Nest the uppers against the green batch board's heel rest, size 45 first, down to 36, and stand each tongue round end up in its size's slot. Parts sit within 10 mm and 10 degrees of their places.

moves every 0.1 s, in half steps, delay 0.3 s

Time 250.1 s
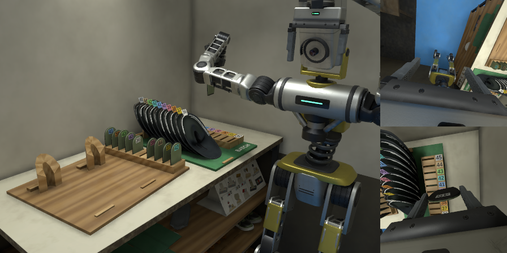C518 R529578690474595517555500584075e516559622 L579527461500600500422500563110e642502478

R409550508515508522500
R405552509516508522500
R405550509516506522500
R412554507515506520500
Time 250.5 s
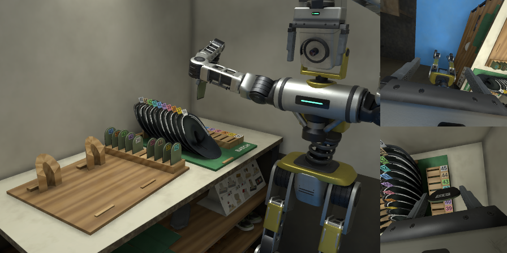C518 R516585692465590525557500582075e511552612 L579527461500600500422500563110e642502478

R422566508514506519500
R441578505511504516500
R468588503
R490586502503502503500
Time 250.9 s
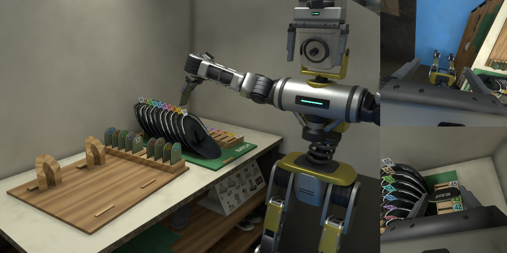C518 R496597694453580537561500579075e507548603 L579527461500600500422500563110e642502478

R499570502
R501550498
R501532498
R500518500
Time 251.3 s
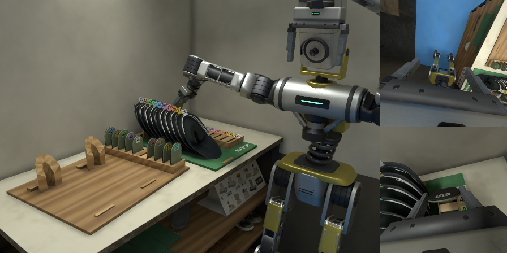C518 R487615694448574542563500578075e507550603 L579527461500600500422500563110e642502478

R500508500
hold
R502500501
hold
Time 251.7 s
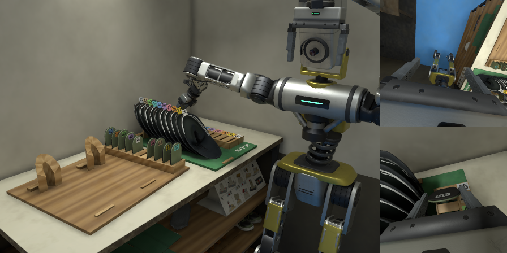C518 R487623694448574542563500577075e507552606 L579527461500600500422500563110e642502478

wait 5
R498500499
hold
hold
hold
R501502498
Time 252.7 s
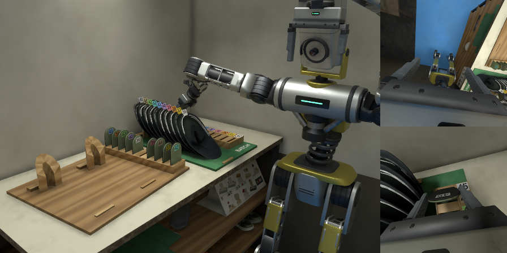C518 R487623694448574542563500577075e507552606 L579527461500600500422500563110e642502478

R501506498
R502508496
R504510495
R504508495
R503506497498500499500
R499504502495500496500
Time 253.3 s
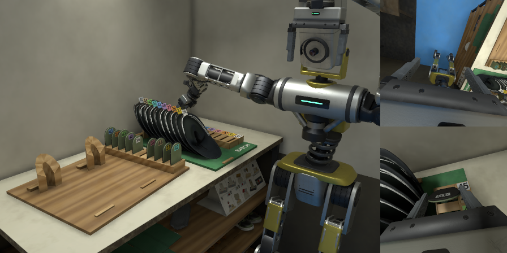C518 R487624694448574542563500577075e507552606 L579527461500600500422500563110e642502478

R494502504491500490500
R493502506490500489500
R494502504491500490500
R494502504493500491500
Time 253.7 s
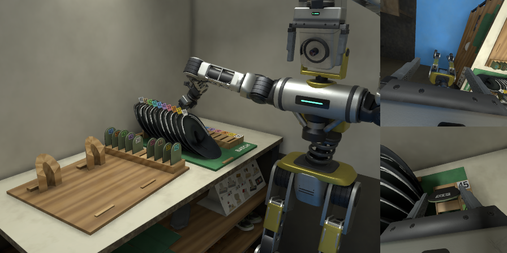C518 R488625693449575542563500578075e507553606 L579527461500600500422500563110e642502478

R495502507491500490500
R495502507491500492500
R495502507492500492500
R493502506493500491500
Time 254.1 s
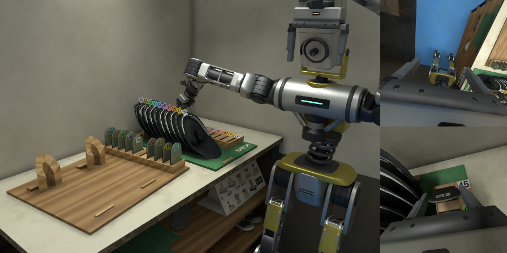C518 R486625694455581537563500578075e508554607 L579527461500600500422500563110e642502478

R493502506493500491500
R493504506493500491500
R493504506492500492500
R493504506492500492500
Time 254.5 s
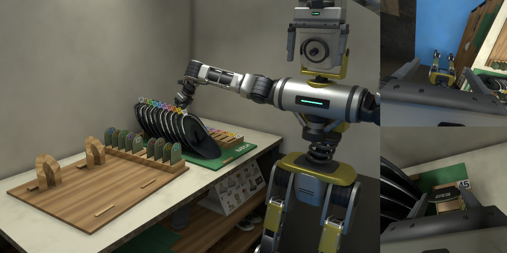C518 R485625696460586532563500578075e508556610 L579527461500600500422500563110e642502478

R493506506492500492500
R494506504494500493500
R495508502496500494500
R495508502496500494500
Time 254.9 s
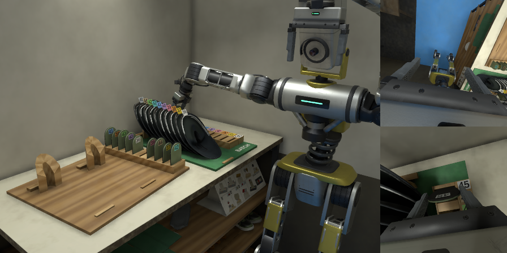C518 R483626697466590527563500578075e510559613 L579527461500600500422500563110e642502478

R494510504494500493500
R498510506495500496500
R497510503497500497500
R496510500497500497500
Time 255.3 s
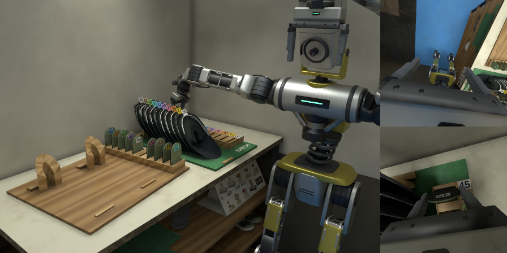C518 R482628698471593523563500578075e511561616 L579527461500600500422500563110e642502478

R495510502495500496500
R498510506495500496500
R498508506497500497500
R499506502
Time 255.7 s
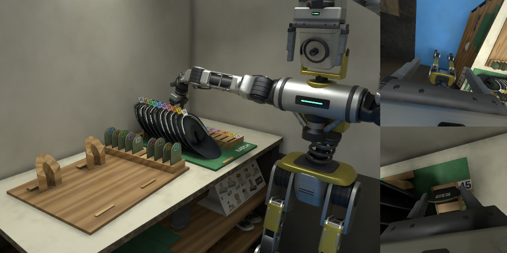C518 R481630698475595521563500578075e513564619 L579527461500600500422500563110e642502478

hold
hold
R498498499500500500510
R498500499500500500507
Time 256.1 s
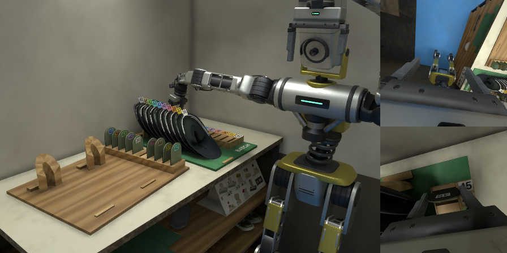C518 R481632699477596518563500577075e515566622 L579527461500600500422500563110e642502478

hold
R500486500
R500462500
R500436500
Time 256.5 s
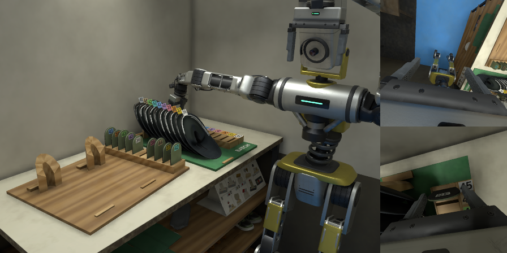C518 R481632699477596518563500577085e514566621 L579527461500600500422500563110e642502478

R499416497
R500404491
R499398482
R495408461499498497500
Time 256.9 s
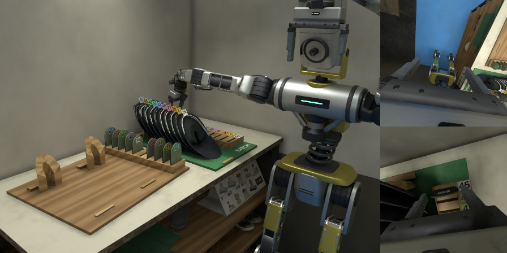C518 R481624699477596518563500577082e514565620 L579527461500600500422500563110e642502478

R494428434499498497508
R490454413498498499500
R490480398498496499500
R491498391497496497500
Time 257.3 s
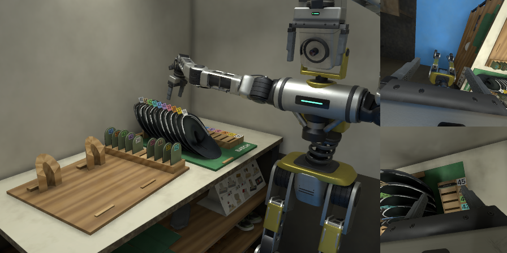C518 R481606696477596518563500577082e511561616 L579527461500600500422500563110e642502478

R491506389
R493506390498498495500
R493504390498496495500
R491504389497496497500
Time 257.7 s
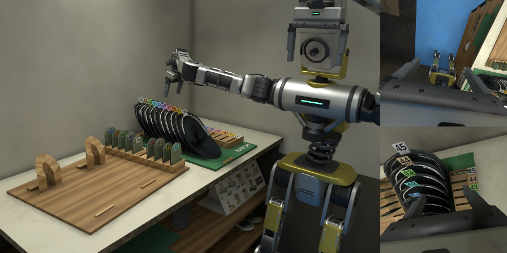C518 R478597674478596517561500579090e503554594 L579527461500600500422500563110e642502478

R491504389
R491504391497498497500
R491504391497496497500
R491504391497496497500
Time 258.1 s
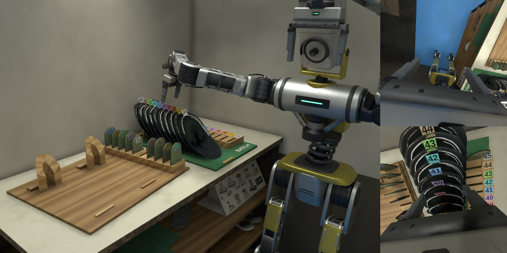C518 R477598651479596516559500580090e501552571 L579527461500600500422500563110e642502478

R491506391
R492512394499498497500
R491520396497496497500e540524419
R492532398e540532428
